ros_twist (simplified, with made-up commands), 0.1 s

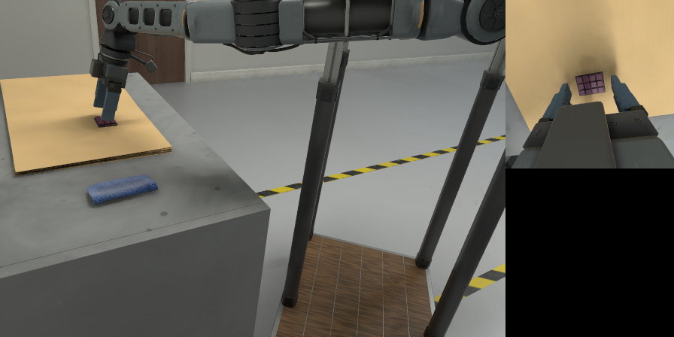R 364 -771 48, 18 -19 -96, -70 -71 1, 77. Camera 1194 -195 444, -85 -19 -49, -27 96 9

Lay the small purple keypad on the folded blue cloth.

twist: {linear: {x: 0.004, y: -0.001, z: -0.026}, angular: {x: 0.00, y: 0.00, z: 0.00}}
gripper: {position: 0.077}
